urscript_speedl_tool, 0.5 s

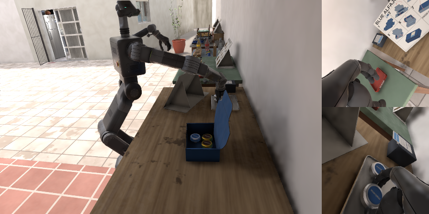R 382 640 1439, 0 100 0, 33 0 94, 50, tips 15 16 124, 23 81 125, 6 80 125, -10 40 60, -21 39 54. L 16 323 1951, 14 97 22, -85 1 53, 44, tips 15 -17 124, 23 -76 125, 6 -76 125, -10 -40 67, -21 -39 59. Base. Camera 664, -3 42 91, 100 8 0

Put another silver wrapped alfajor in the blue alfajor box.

speedl(in_tool([-0.007, -0.041, -0.109, 0.00, 0.00, 0.01]), a=5) # right
rq_move(162) # right
set_thumb([0.000, 0.000, 0.000]) # right
set_index([0.000, 0.000, 0.000]) # right
set_middle([0.000, 0.000, 0.000]) # right
set_ring([0.000, 0.002, -0.002]) # right
set_little([-0.001, 0.003, -0.004]) # right
speedl(in_tool([-0.001, 0.000, 0.000, 0.00, 0.00, 0.00]), a=5) # left
rq_move(138) # left
set_thumb([0.000, 0.000, 0.000]) # left
set_index([0.000, 0.000, 0.000]) # left
set_middle([0.000, 0.000, 0.000]) # left
set_ring([0.000, 0.000, 0.000]) # left
set_little([0.000, 0.000, 0.000]) # left
set_base([0.000, 0.000, 0.000])
